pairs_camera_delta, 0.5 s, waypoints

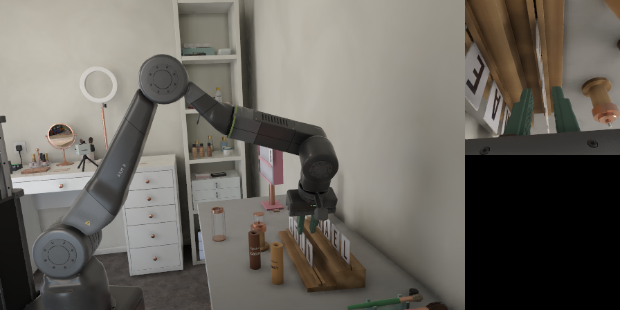R 190 188 863, 2 80 60, -100 6 -6, 22. Base. Camera 457, -5 -98 -19

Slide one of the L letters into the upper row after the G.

position x=+0 y=+27 z=+21 rotation rx=+0.0 ry=+0.0 rz=+0.1 | base forward=+0 left=+0 turn_left=+0.0
